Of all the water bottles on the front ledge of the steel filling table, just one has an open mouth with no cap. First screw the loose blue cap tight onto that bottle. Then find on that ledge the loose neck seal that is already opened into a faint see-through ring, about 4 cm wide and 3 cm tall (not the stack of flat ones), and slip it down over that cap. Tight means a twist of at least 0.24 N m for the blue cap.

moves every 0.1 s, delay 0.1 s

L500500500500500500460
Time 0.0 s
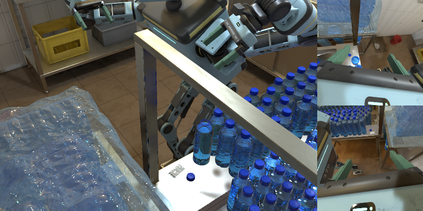C540 R440646547550558436425491434110e407673631 L538628462427568493481490598110e630631506

L498507495500496498460e499501497
L494517488501490495460e497499495
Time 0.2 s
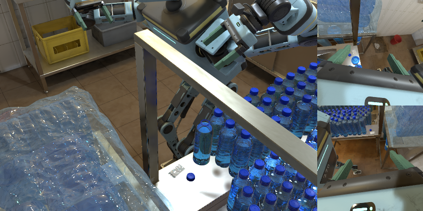C540 R440646547550558436425491434110e407673631 L538629462427568492480490598102e630631506

L489529480502483492460e494494494
L486538473503477489465e489489490
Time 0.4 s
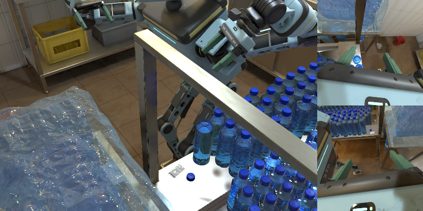C540 R440646547550559436425491434110e407673631 L536633459432572487471490595073e630631505

L485545468503473486500e482482486
L484549466502470485500e473473485
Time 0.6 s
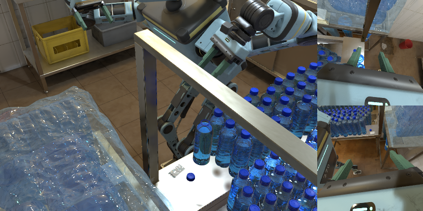C540 R440645547550558436425491434110e407673631 L533642452442578477454491588045e627629503

L485546468504469486500e466470482
L488540472507468488500e462473478
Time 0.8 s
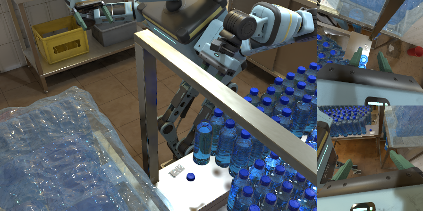C540 R440646547550559436425491434110e407673631 L530653445457584468434496575045e622623500

L492534476510468490500e462481474
L495531480512468493500e462484477
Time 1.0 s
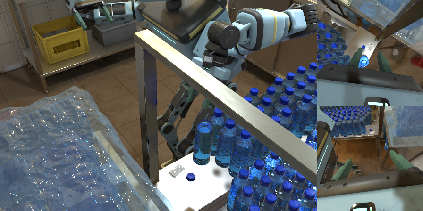C540 R440645547550559436425491434110e407673631 L528661439473590465418498558045e614617495

L497530484514470495500
L498530487515471495500e467495479
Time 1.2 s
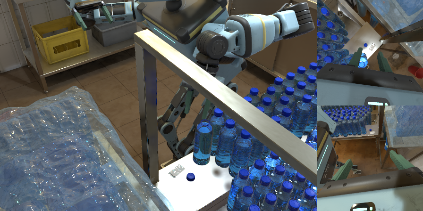C540 R439646547550559436425491434110e407673631 L527666436482593467409498542045e606614489

L499530490514473496500e473505476
L500530492513476497500e478507479
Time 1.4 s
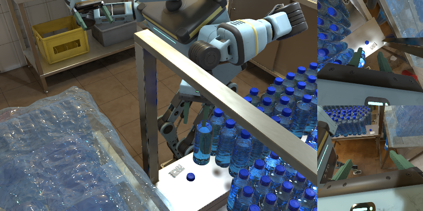C540 R439646547550558436425491434110e407673631 L527674433494597477401498516045e599613485

L500527495512481499500
L501526498511484500500
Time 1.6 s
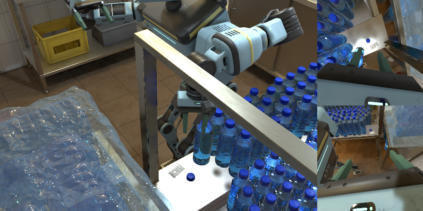C540 R439646547550559436425491434110e407673631 L527679432498599484400498503045e594614480

L501523499509487500500
L501520499508490500500
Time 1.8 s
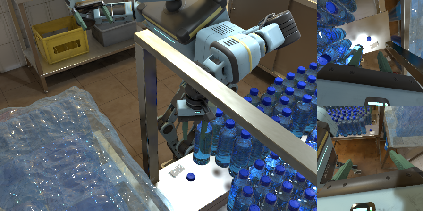C540 R440645547550558436425491434110e407673631 L527684431500600492400499490045e591616477

L500514499505494500500
L500507500
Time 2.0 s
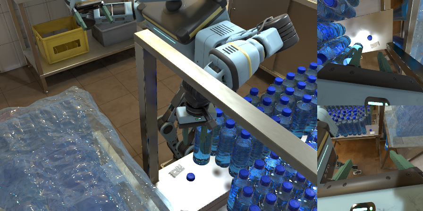C540 R440646547550558436425491434110e407673631 L527689431500600499402500481045e590617475

hold
L500499501500500500500
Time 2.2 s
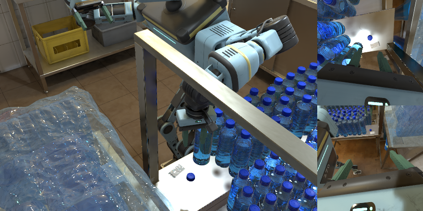C540 R440646547550558436425491434110e407673631 L527690431500600500402500480045e589618474

L500499500
L500508499
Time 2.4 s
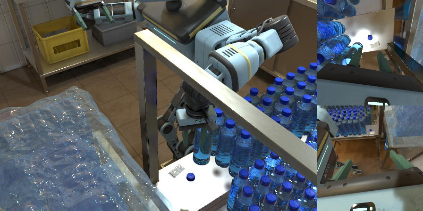C540 R440645547550558436425491434110e407673631 L527690431500600500402500480045e589618474

L500521500
L500535500
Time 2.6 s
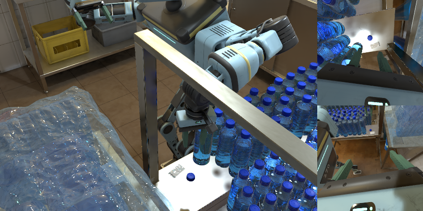C540 R440645547550558436425491434110e407673631 L527691431500600500402500480045e589618473

L500545500
L500549500
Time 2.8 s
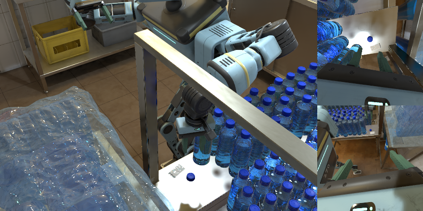C540 R440646547550558436425491434110e407673631 L527701431500600500402500480045e589621472

L500548500
L500543500
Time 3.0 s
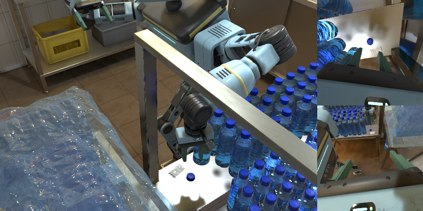C540 R440646547550558436425491434110e407673631 L527709431500600500402500480045e587624469

L500537500
L500529500
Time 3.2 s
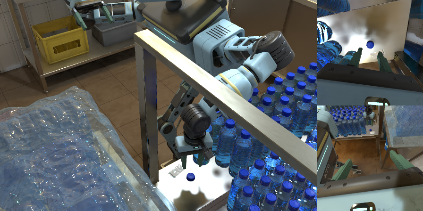C540 R440646547550559436425491434110e407673631 L527721431500600500402500480045e586627466

L500523500
L499514500
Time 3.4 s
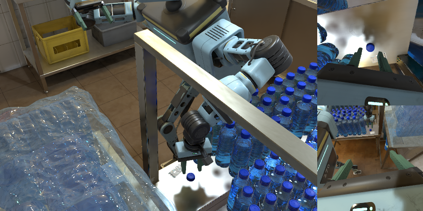C540 R440646547550559436425491434110e407673631 L527726431500600500402500480045e584630464

L500506500
L500501500
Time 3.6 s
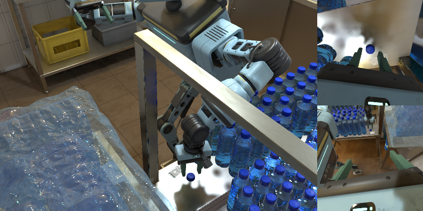C540 R440646547550559436425491434110e407673631 L527729431500600500402500480045e583631463

hold
hold
L500504500
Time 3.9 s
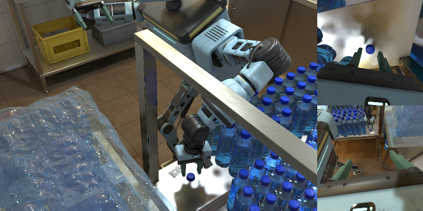C540 R440645547550558436425491434110e407673631 L527729431500600500402500480045e583631463

L500511500
L500514501
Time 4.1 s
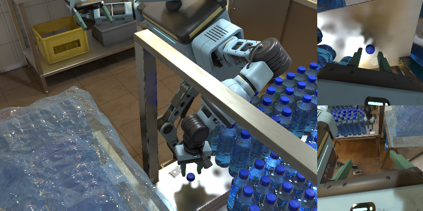C540 R440645547550558436425491434110e407673631 L527730431500600500402500480045e583632463

L500512500
L500508500
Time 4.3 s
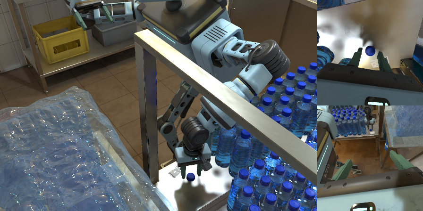C540 R440646547550558436425491434110e407673631 L527733431500600500402500480045e582633462

hold
hold
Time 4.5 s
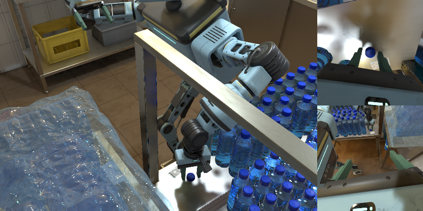C540 R440646547550558436425491434110e407673631 L527735431500600500402500480045e582634461

L500500500500500500480
hold
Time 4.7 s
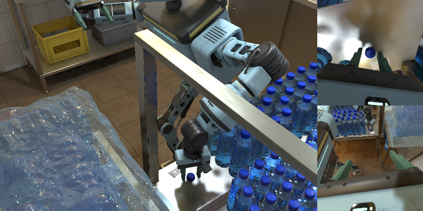C540 R440646547550558436425491434110e407673631 L527735431500600500402500480045e582634461

hold
hold
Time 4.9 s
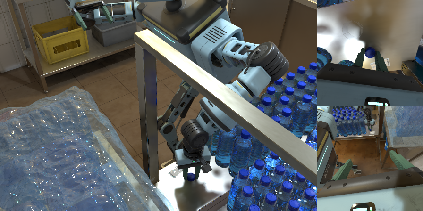C540 R440646547550558436425491434110e407673631 L527735431500600500402500480030e582634461

hold
L500492500500500500495
L500481500
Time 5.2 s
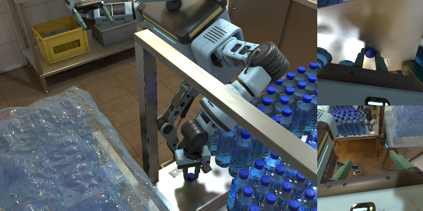C540 R440646547550558436425491434110e407673631 L527735431500600500402500480029e582634461

L500466501
L500454501
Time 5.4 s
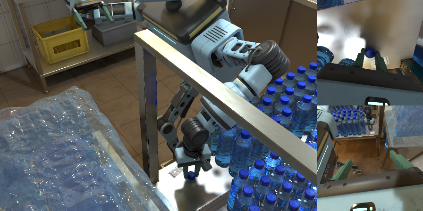C540 R440646547550558436425491434110e407673631 L527731431500600500402500480029e583632462

L500445500
L500440500500498500500
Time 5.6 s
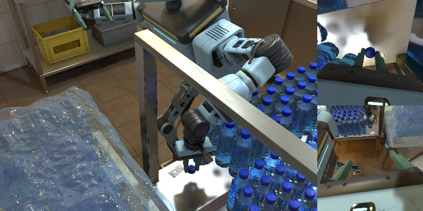C540 R440646547550558436425491434110e407673631 L527722431500600500402500480029e585628465

L500438501501492500500
L501438501501484500500
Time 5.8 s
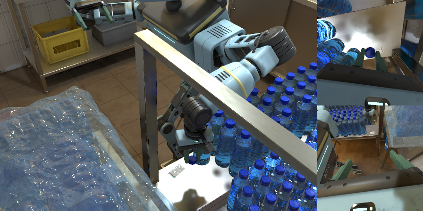C540 R440646547550558436425491434110e407673631 L527709431500600499402499479029e588623469

L502439503501474500500
L503443507501466500500e502478521
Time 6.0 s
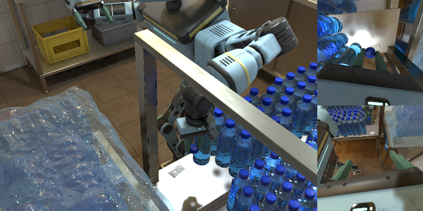C540 R440646547550558436425491434110e407673631 L527695431500600500405499468029e588618474

L508456514500460500500e514491515
L514477523500457500500e525500513
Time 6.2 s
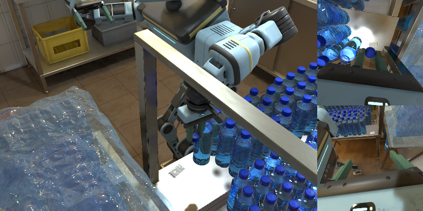C540 R439646547550558436425491434110e407673631 L528683433499600500416500446029e589613479

L517493528501458500500e526502514
L516499528501461500500e524503514
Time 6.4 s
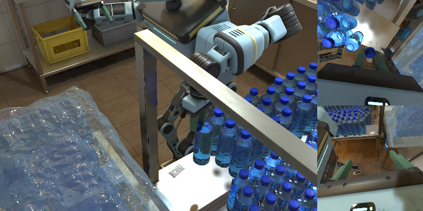C540 R439645547550558436425491434110e407673631 L530677438499600499437499422029e594612482

L514502525501465499500e517498515
L511505521501470499500
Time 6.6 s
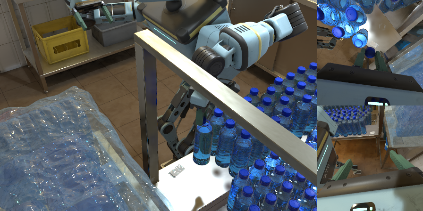C540 R440646547550558436425491434110e407673631 L533676442499600499456499410029e599613485

L509506516501476500500
L507507512500481500500e506496510
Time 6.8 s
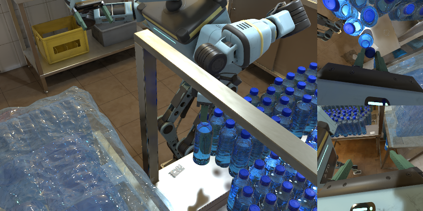C540 R440645547550558436425491434110e407673631 L536677448500600500484500401029e601611489

L504505507500488500500e506502503
Le503502500
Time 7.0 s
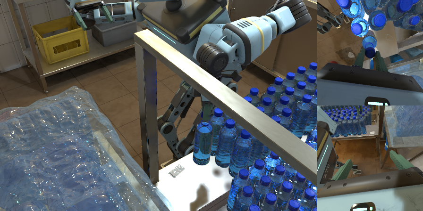C540 R440646547550558436425491434110e407673631 L538679451500600500499500400029e603610491

L500501500
hold
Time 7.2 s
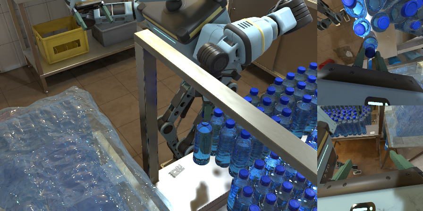C540 R440646547550558436425491434110e407673631 L538679452500600500503500400029e603611491

hold
L500503500
